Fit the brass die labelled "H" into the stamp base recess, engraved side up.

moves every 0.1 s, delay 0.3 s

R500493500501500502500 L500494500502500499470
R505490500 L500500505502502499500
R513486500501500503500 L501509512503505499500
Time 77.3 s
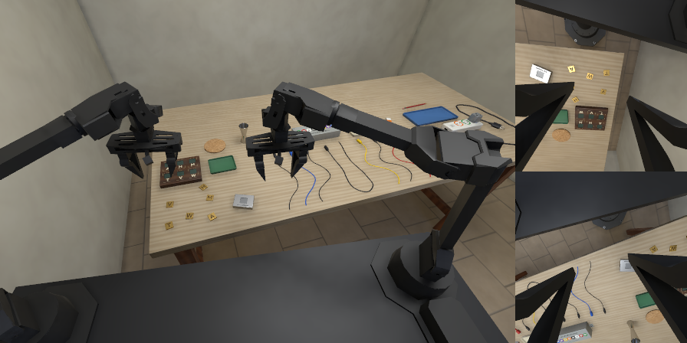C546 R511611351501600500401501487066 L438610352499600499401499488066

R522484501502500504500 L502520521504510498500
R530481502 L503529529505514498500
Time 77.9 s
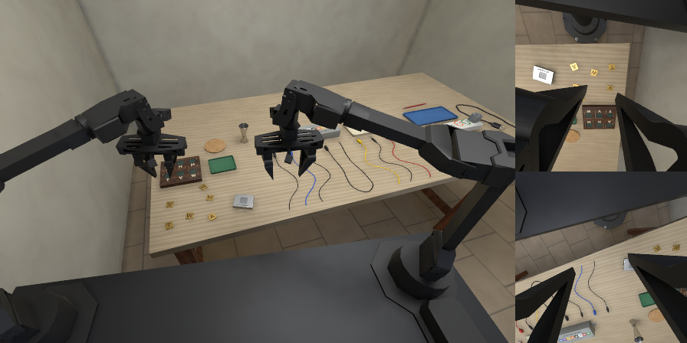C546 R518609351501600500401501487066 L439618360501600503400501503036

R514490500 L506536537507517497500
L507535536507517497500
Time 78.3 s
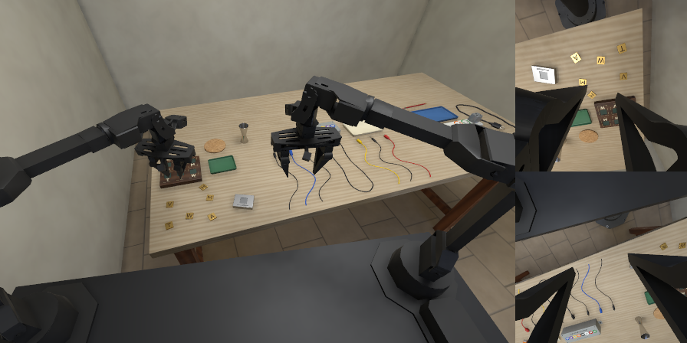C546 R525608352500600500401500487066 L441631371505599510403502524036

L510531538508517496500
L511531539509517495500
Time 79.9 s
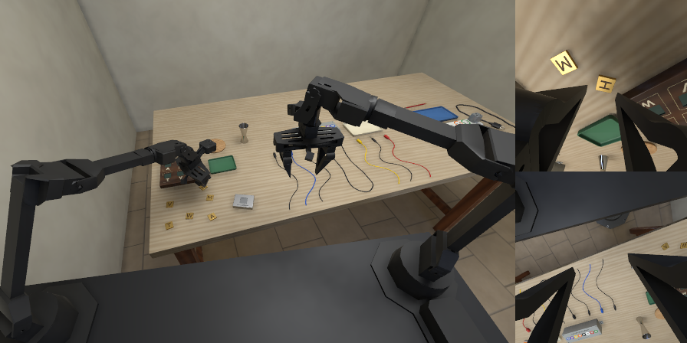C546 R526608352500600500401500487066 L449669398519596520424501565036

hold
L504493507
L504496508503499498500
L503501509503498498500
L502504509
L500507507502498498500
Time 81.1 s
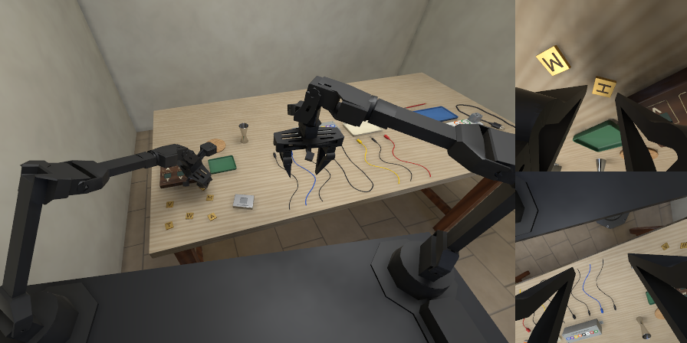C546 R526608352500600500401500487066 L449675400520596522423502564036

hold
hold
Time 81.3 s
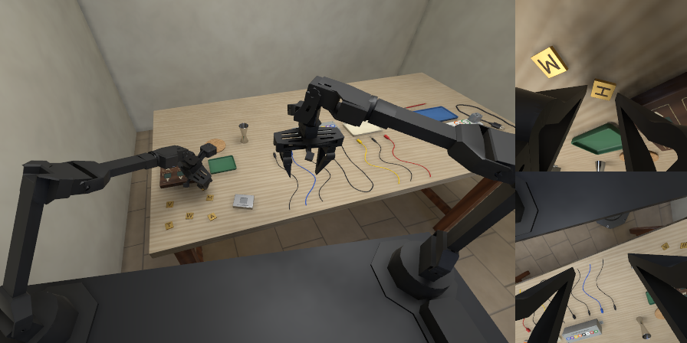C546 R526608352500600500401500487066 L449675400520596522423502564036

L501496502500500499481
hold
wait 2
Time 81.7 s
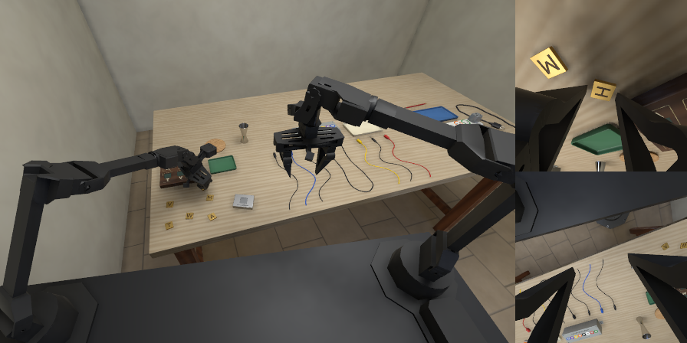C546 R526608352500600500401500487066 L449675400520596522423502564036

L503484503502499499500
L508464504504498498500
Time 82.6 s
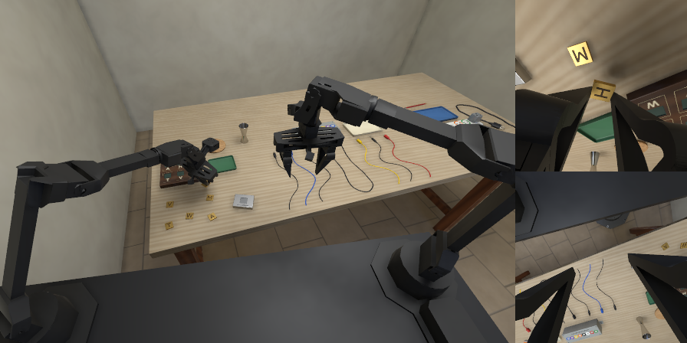C546 R526608352500600500401500487066 L456666395514596522413502549024

L540488481501482501500
L540493482501482501500
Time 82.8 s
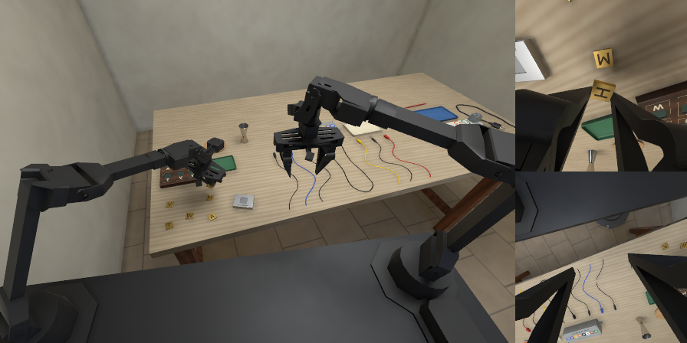C546 R526608352500600500401500487066 L462663391511597523408501539024

L542496484501482501500
L541500487501485501500
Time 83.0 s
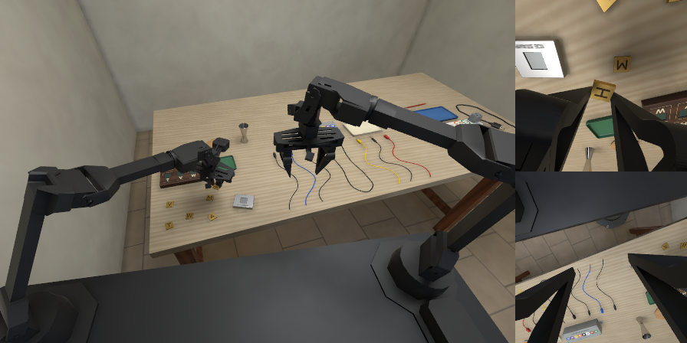C546 R526608352500600500401500487066 L468663387507597523404500528024

L537503491501490500500
L531503496
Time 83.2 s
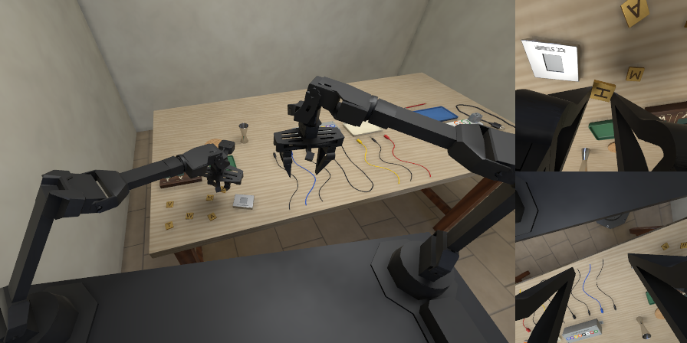C546 R526608352500600500401500487066 L474663384503597523402499517024

L523502501
L516500504502499499500
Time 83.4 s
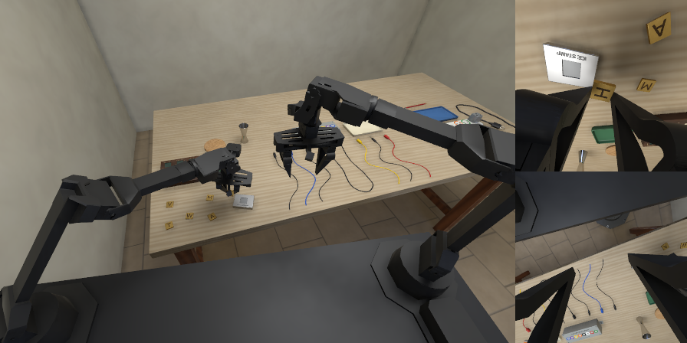C546 R526608352500600500401500487066 L480665381500597523401498510024

R502491500 L511497505
L508494504
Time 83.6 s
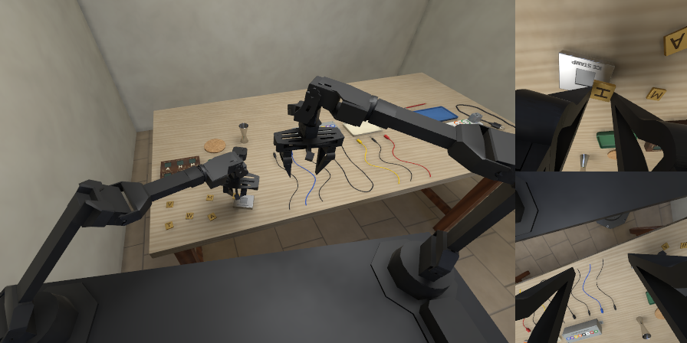C546 R526608352500600500401500487066 L484667380500597523400498509024

hold
hold
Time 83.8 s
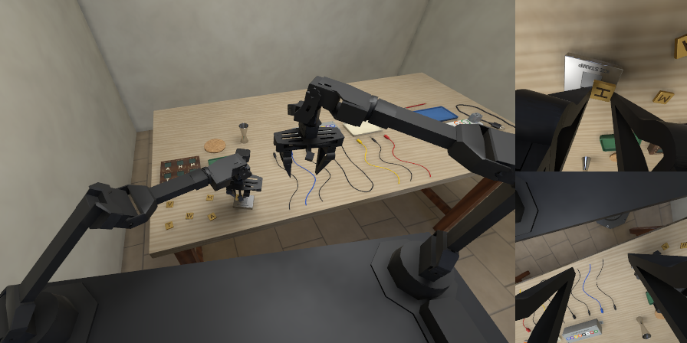C546 R526608352500600500401500487066 L486669381499597523400497509024

hold
hold
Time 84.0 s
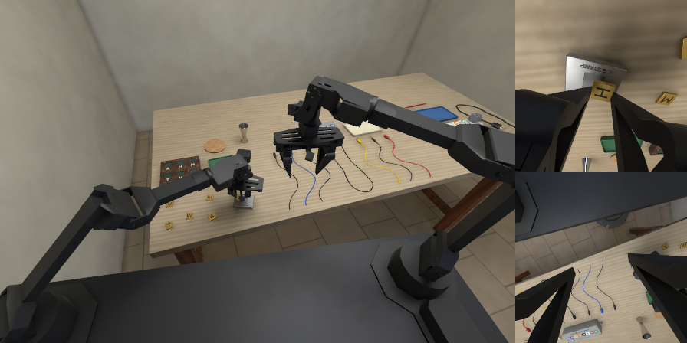C546 R526608352500600500401500487066 L486669381499597523400497509024

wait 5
L505486503502500496500
L506484504501501494500
L508490503
L509496502
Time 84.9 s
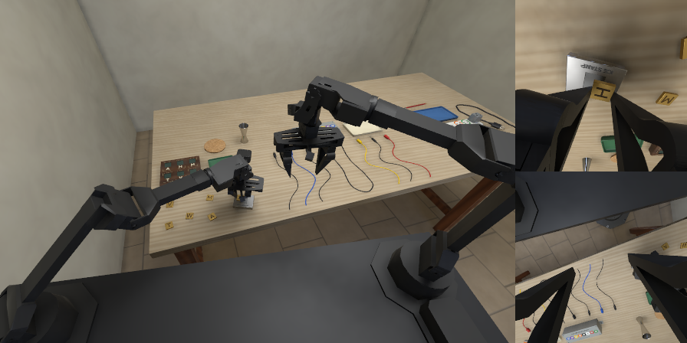C546 R526608352500600500401500487066 L486669381499597523400497509024

L508498501
L508500500
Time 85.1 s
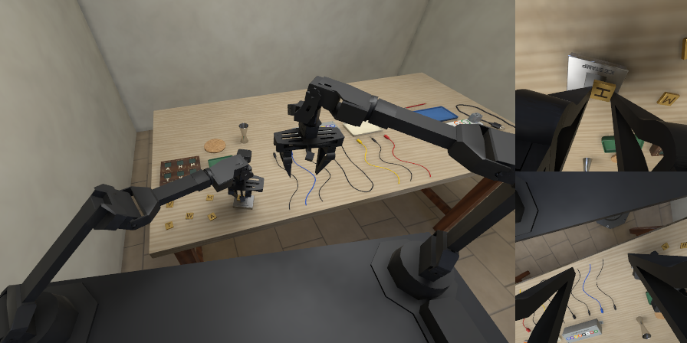C546 R526608352500600500401500487066 L487670381501597522400499509024

L508500500
L507498500501500499500
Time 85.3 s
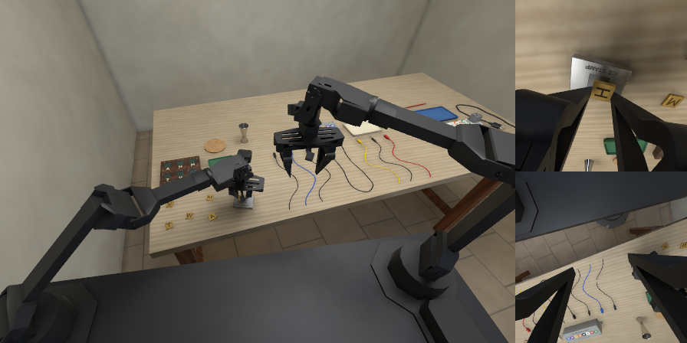C546 R526608352500600500401500487066 L488670381503597523400501509024

L507495502
L506492503501500499500
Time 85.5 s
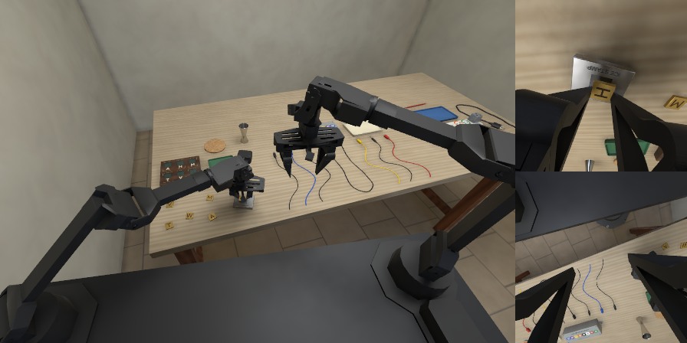C546 R526608352500600500401500487066 L488671381503597522400501509024

L505493504
L505493504
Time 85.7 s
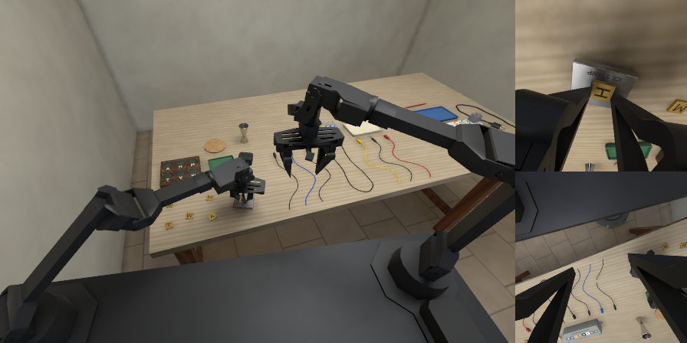C546 R526608352500600500401500487066 L489673381503597522400500509024

hold
L505493503
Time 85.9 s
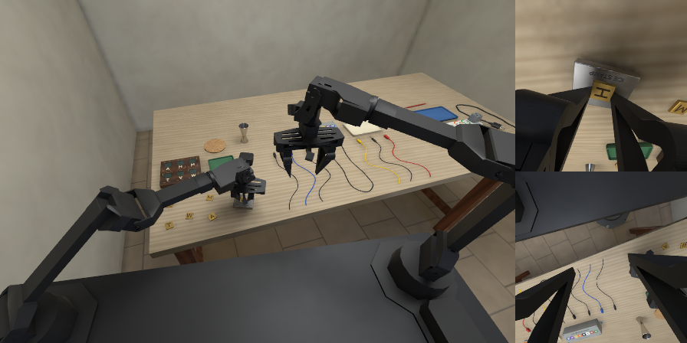C546 R526608352500600500401500487066 L489673381502598522400500509024

hold
hold
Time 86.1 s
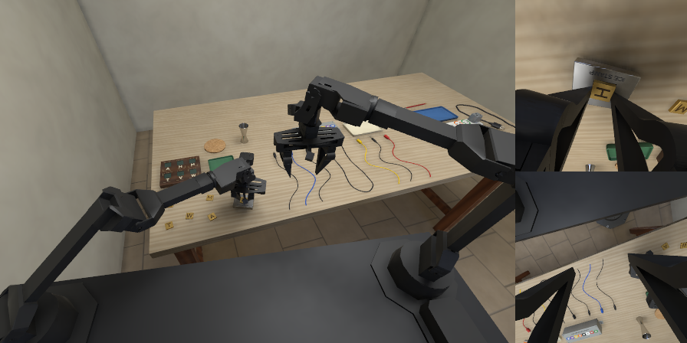C546 R526608352500600500401500487066 L489673381502598522400500509024

hold
L506484503502500497500
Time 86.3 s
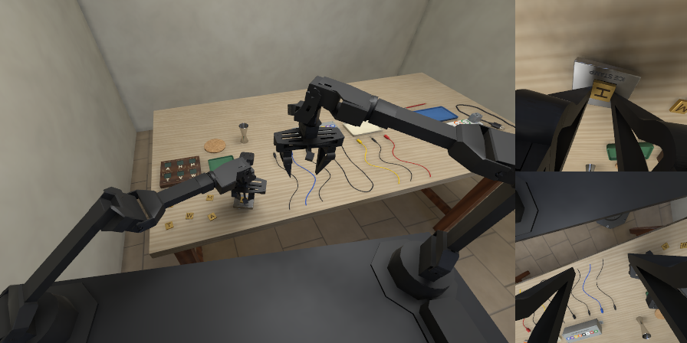C546 R526608352500600500401500487066 L489673381502598522400500509024

L507476504503500496510
L508475505503500495509
hold
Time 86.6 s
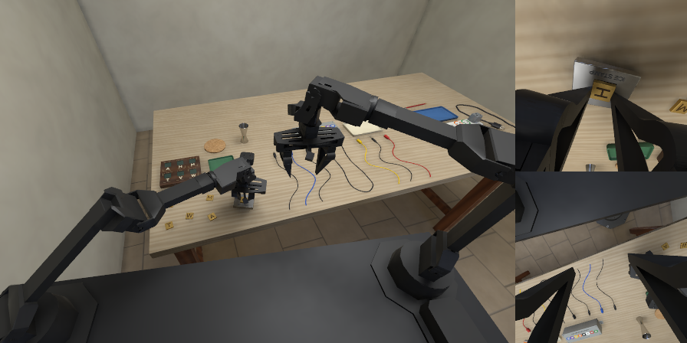C546 R526608352500600500401500487066 L489673381502598522400500509024

hold
L506476504
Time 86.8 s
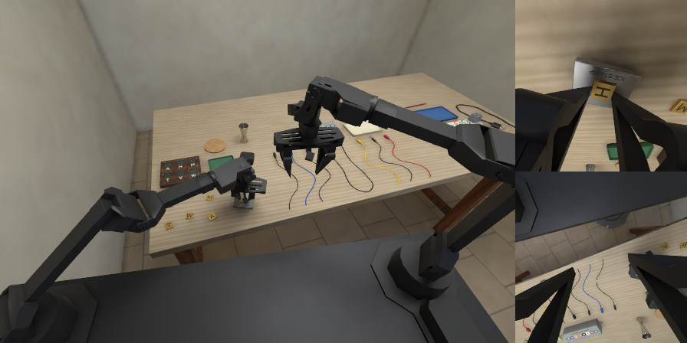C546 R526608352500600500401500487066 L489672381502598522400500509034

L506468504
L505457503
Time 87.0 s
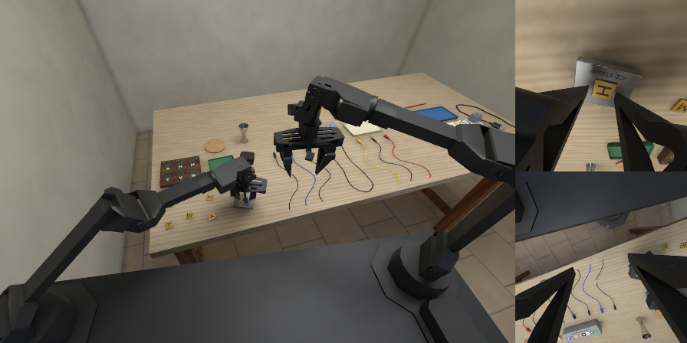C546 R526608352500600500401500487066 L490672381503598522400501509033

L504445502
L502435499504500495511
L499432496504500496500
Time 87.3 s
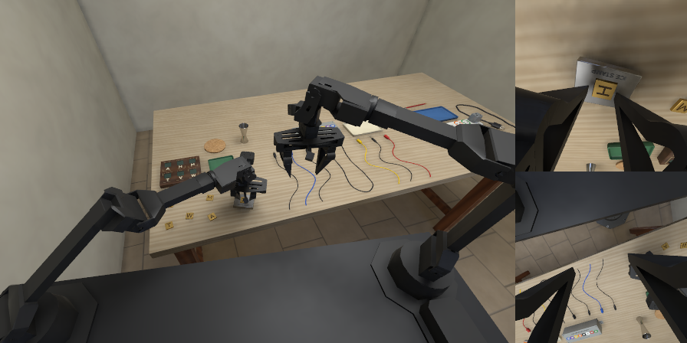C546 R526608352500600500401500487066 L490672381502598522400500509033

L497435493503501496500
L494446491
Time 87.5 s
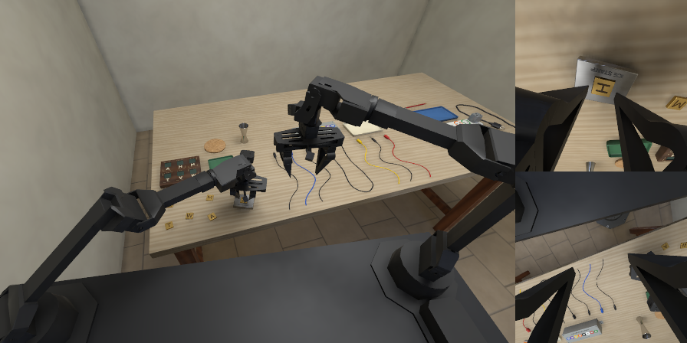C546 R526608352500600500401500487066 L489668381502598521400500509033

L493454492
L495461495
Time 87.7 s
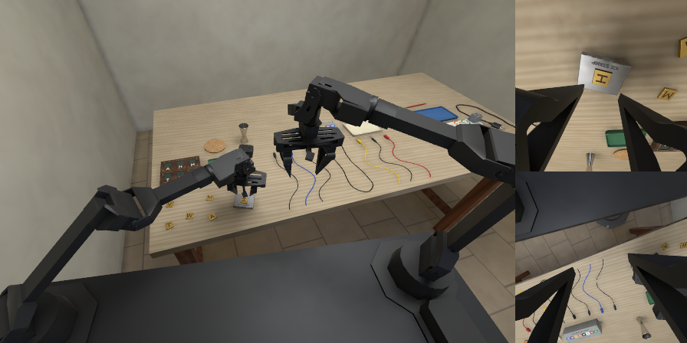C546 R526608352500600500401500487066 L489660380503597522400501509044

L497466497
hold
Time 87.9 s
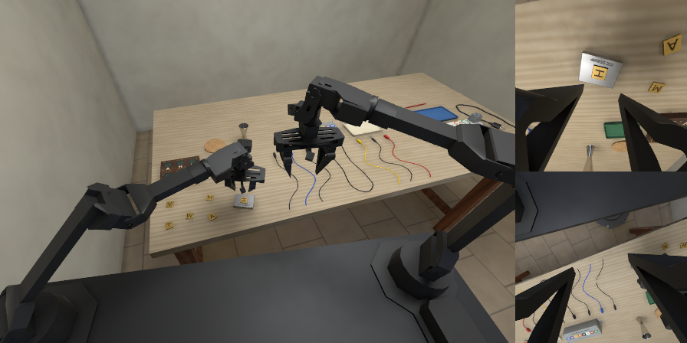C546 R526608352500600500401500487066 L487655379502598522400500509044

hold
hold
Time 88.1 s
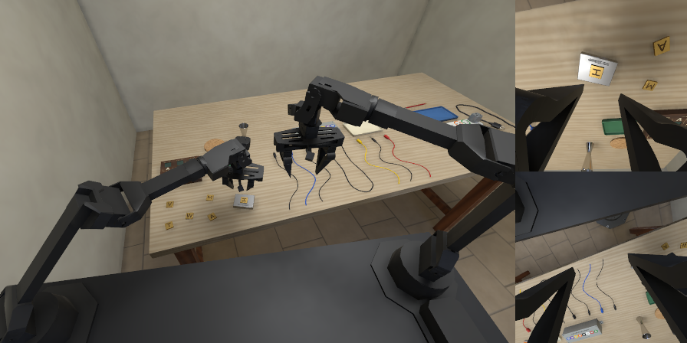C546 R526608352500600500401500487066 L486653378503598522400501509044

hold
hold
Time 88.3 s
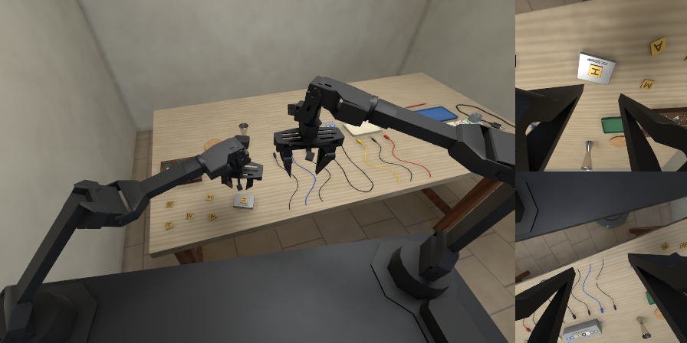C546 R526608352500600500401500487066 L486652378502598522400500509044

hold
hold
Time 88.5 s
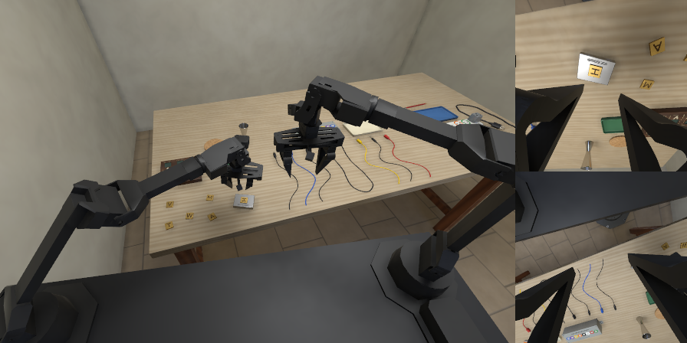C546 R526608352500600500401500487066 L486652378502598522400500509044

hold
hold
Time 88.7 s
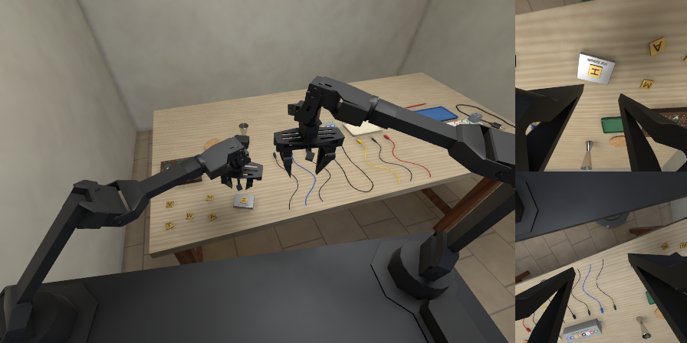C546 R526608352500600500401500487066 L486652378502598522400500509044

hold
hold
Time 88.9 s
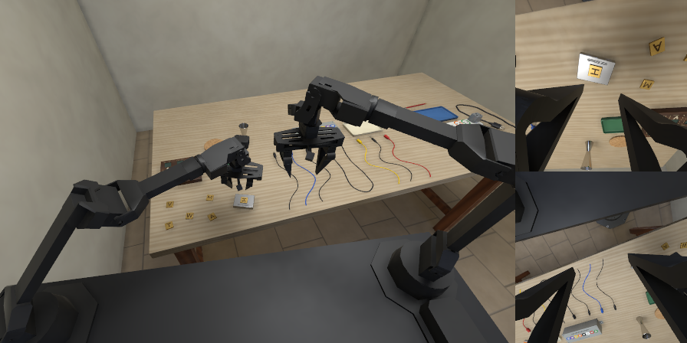C546 R526608352500600500401500487066 L486652378502598522400500509044

hold
hold
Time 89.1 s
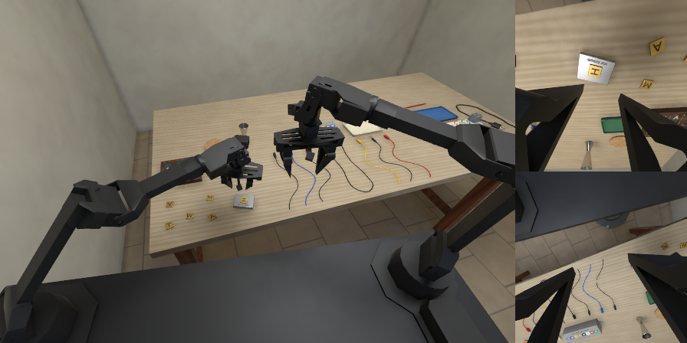C546 R526608352500600500401500487066 L486652378502598522400500509044

done
